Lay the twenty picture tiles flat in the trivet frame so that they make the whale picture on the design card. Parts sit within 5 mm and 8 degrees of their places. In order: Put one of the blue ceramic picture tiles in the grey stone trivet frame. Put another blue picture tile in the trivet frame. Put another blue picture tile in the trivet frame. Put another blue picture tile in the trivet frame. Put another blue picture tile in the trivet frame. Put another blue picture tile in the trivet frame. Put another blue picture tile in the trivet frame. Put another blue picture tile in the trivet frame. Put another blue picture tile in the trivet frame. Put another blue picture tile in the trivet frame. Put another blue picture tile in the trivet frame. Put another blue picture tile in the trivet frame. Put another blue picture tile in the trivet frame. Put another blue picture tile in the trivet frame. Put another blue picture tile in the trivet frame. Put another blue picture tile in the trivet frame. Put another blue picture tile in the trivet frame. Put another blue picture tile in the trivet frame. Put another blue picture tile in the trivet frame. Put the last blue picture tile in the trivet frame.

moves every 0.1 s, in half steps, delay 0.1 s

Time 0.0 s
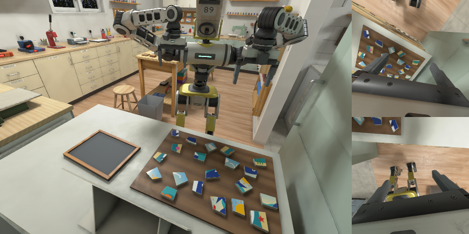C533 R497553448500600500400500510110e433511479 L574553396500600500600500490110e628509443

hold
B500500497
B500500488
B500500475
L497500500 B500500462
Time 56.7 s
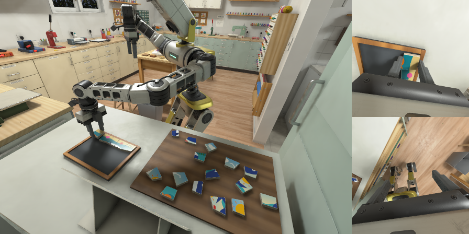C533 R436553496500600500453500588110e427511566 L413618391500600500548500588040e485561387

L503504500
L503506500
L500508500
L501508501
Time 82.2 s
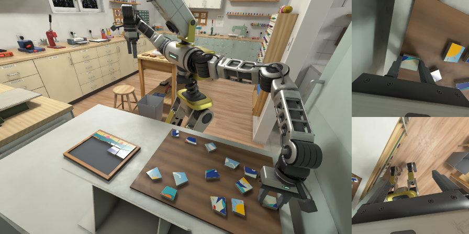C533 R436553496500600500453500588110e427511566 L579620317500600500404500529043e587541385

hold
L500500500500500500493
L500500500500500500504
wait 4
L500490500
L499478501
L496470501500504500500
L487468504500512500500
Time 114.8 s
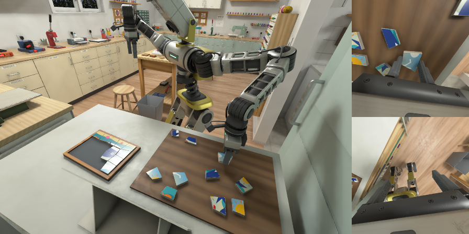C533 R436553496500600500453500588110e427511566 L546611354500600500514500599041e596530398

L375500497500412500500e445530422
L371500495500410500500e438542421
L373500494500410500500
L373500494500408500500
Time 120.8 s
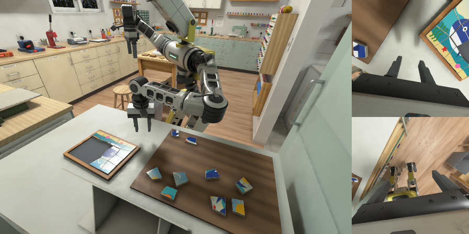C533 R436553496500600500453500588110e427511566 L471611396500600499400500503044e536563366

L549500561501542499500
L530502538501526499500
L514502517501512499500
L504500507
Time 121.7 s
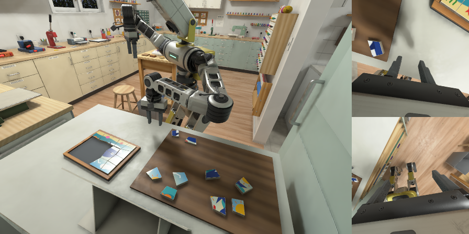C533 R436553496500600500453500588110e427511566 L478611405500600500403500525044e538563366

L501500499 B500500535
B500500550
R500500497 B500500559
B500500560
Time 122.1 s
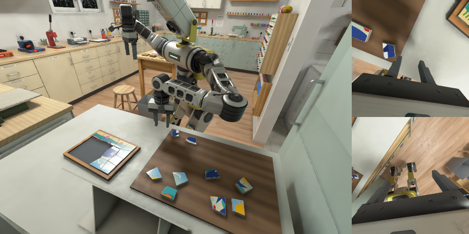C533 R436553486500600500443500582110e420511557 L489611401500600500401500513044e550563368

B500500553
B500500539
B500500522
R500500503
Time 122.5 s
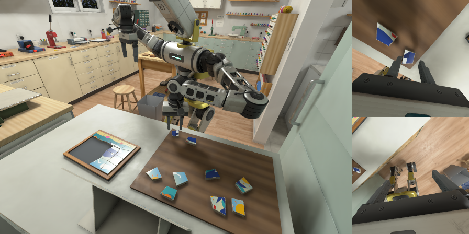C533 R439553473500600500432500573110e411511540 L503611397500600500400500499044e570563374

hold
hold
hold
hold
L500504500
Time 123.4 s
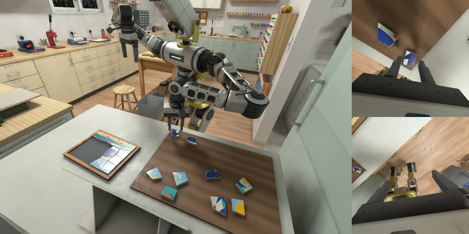C533 R439553473500600500432500573110e411511539 L503613397500600500400500498044e572564375

hold
hold
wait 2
L500510500500500500497
L500520500
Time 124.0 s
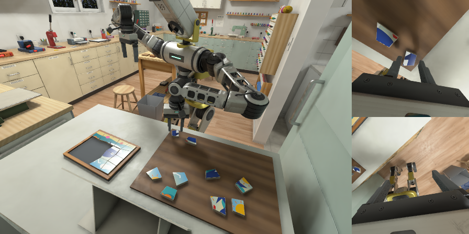C533 R439553473500600500432500573110e411511539 L503614397500600500400500498044e572564375

L501524501
L501522501
L500518500
L500512500
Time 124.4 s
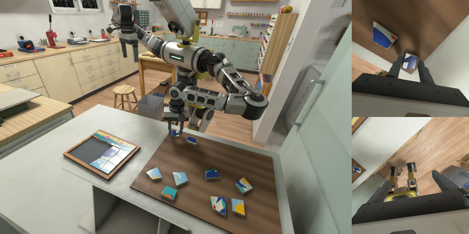C533 R439553473500600500432500573110e411511539 L503618397500600500400500498041e572565376

L500506500
hold
hold
L500500500500500500485
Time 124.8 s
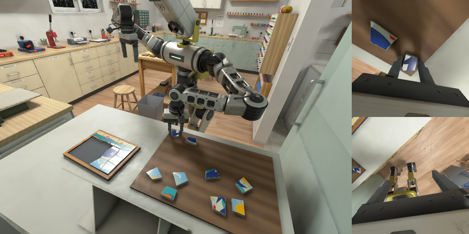C533 R439553473500600500432500573110e411511539 L503620397500600500400500499041e572566376

hold
hold
hold
L500500500500500500493
L500500500500500500504
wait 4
L500490500
L500478500
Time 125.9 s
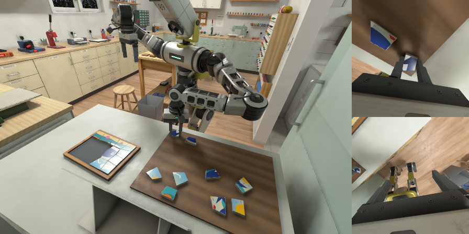C533 R439553473500600500432500573110e411511539 L503620397500600500400500499032e572566376

L494472497500498500500
L487470493500494500500
L469472484500486500500
L449478473500476500500
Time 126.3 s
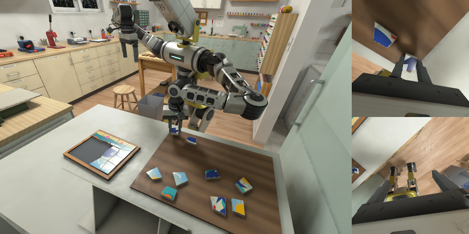C533 R439553473500600500432500573110e411511539 L501613396500600500400500495032e569565375

L423486459500464500500
L404494449500452500500
L393500444499442501500
L390500441499436501500
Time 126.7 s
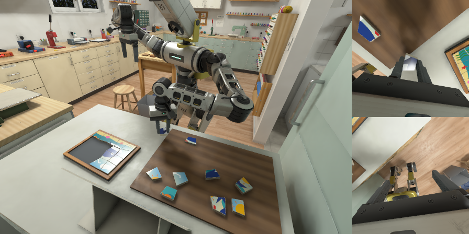C533 R439553473500600500432500573110e411511539 L486611388501600501404501470032e556567373

L390500441499436501500
L390500441497436500500
L393502441497440500500
L399500444499446501500
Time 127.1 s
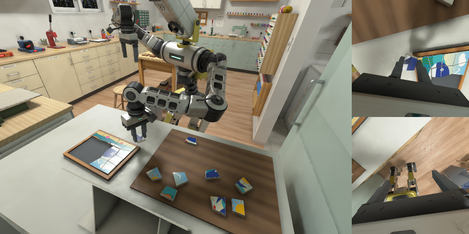C533 R439553473500600500432500573110e411511539 L462611376501600501429501429032e533568375

L416500455499456501500
L434500464499468501500
L461500477496482501500
L481500488497492500500
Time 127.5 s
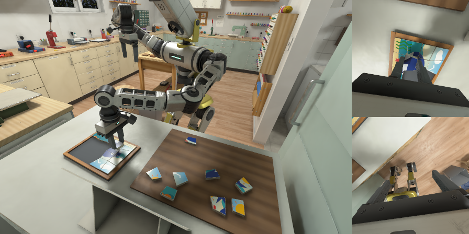C533 R439553473500600500432500573110e411511539 L444611366501600501456502410032e513564383

L494502494
hold
L500500500499500501500
hold
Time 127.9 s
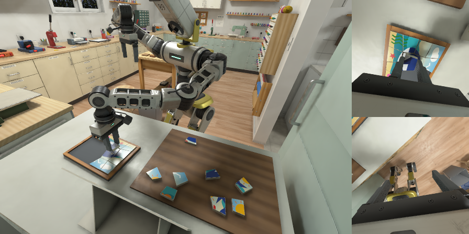C533 R439553473500600500432500573110e411511539 L441611364501600500460500409032e510563384

hold
B500500499
B500500489
B500500475
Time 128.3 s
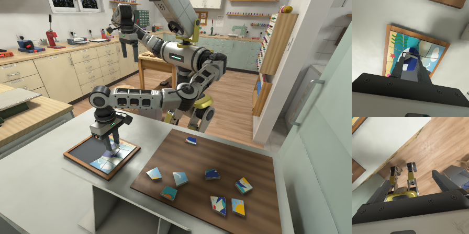C533 R439553473500600500432500573110e411511539 L441611364500600500460500409032e510563384

L499500501 B500500466
B500500471
hold
hold
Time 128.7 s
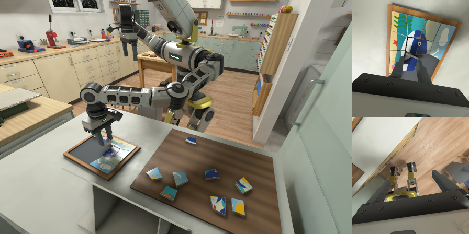C533 R437553481500600499438500579110e415511549 L430611372501600500452500412032e500563386

L501502499 B500500500
L500508500
L500516500
L501520499
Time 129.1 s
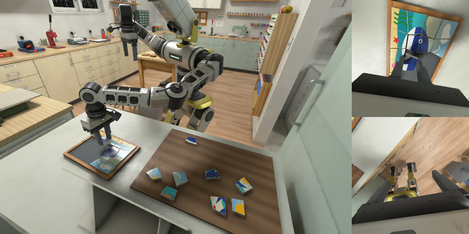C533 R437553481500600500439500579110e415511549 L430612372500600500452500412032e500563386

L503518497
L501510499
hold
hold
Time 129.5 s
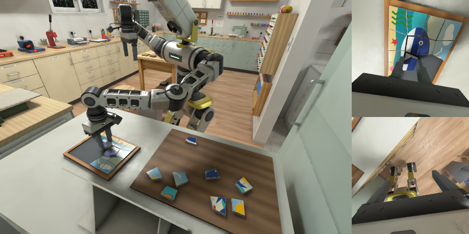C533 R437553481500600500438500579110e415511549 L430615372500600500452500412032e501565386

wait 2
L500502500501500499500
L500506500507500496500
L500508500510500496500
L501508499504500499500
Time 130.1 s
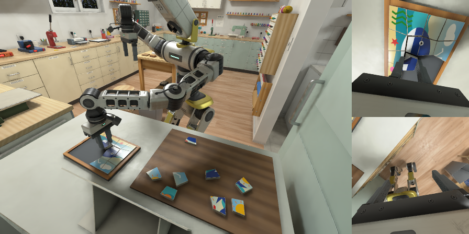C533 R437553481500600500438500579110e415511549 L430617372503600504452505413032e499564387

L503508500
L506506500
L506504500504500499500
L503506500511500494500
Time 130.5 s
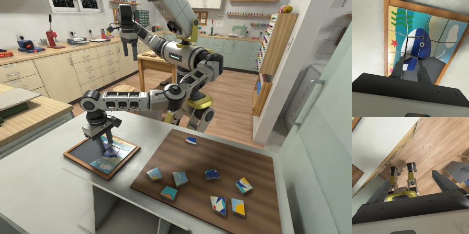C533 R437553481500600500438500579110e415511549 L431618372503600505452506413032e499565387

L500506500513500493500
L500506500
L500506500
hold
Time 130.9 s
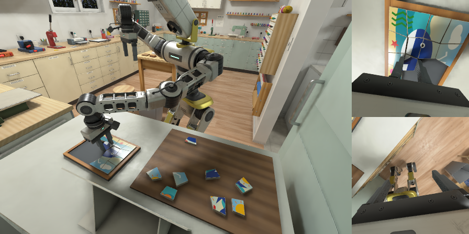C533 R437553481500600500438500579110e415511549 L431619372506599511452512413032e496564390

L500502500
hold
L500502500
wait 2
L500502500500500500510
L500502500500500500503
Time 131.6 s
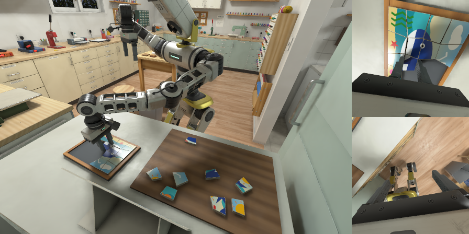C533 R437553481500600500438500579110e415511549 L431619372506599511452512413033e496564390

hold
hold
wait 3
L500490500
L500480500
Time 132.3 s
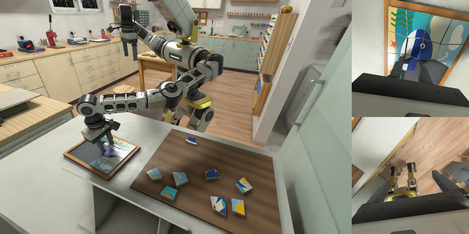C533 R437553481500600500438500579110e415511549 L431619372506599511452512413035e496564389

L503472500500504500500
L509470503500514500500
L523472505501534504500
L541478506502552507500
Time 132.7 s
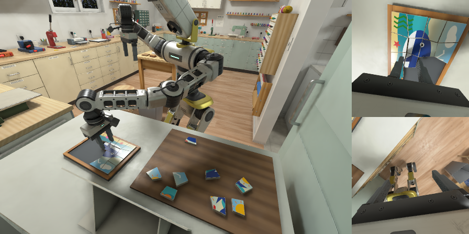C533 R437553481500600500438500579110e415511549 L432614372507599510448512416035e497562388

L562488507499568507500
L577496513496578510500
L588500515493584510500
L599500515492590509500
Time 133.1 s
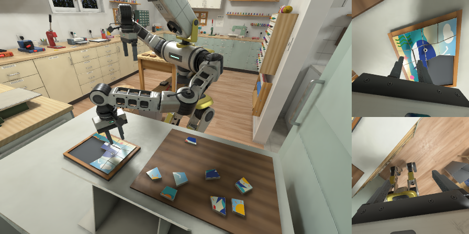C533 R437553481500600500438500579110e415511549 L447611374504600505410505457035e519566375

L605500518494592506500
L606500519497592503500
L606502519499592501500
L608502521501592499500
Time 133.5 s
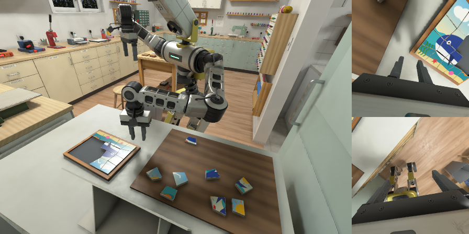C533 R437553481500600500438500579110e415511549 L467611377500600499401500516035e538566371

L606500519501592499500
L606500519501592499500
L605502521501590499500
L605502521501590499500
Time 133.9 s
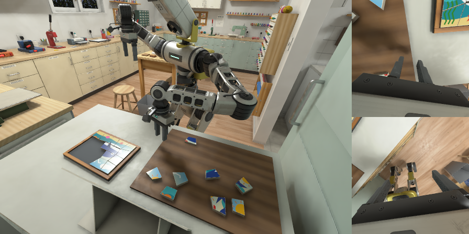C533 R437553481500600500438500579110e415511549 L491611381500600499435501576035e562561371

L601506519501592499500
L592508517501590499500
L577508513501580499500
L557508510501568499500
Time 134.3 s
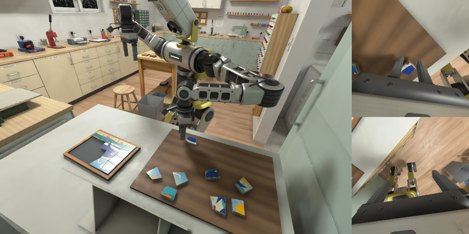C533 R437553481500600500438500579110e415511549 L513612386500600499497501600035e584551379

L534506505501548499500
L517504503500526500500
L506502500500510500500
hold
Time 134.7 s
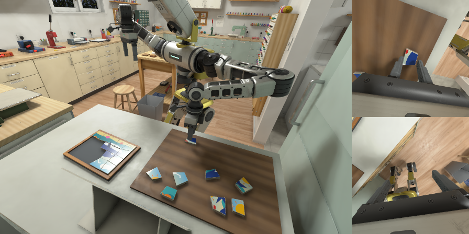C533 R437553481500600500438500579110e415511549 L522614387500600499534501594035e592545384

hold
hold
hold
L499508501500500500511
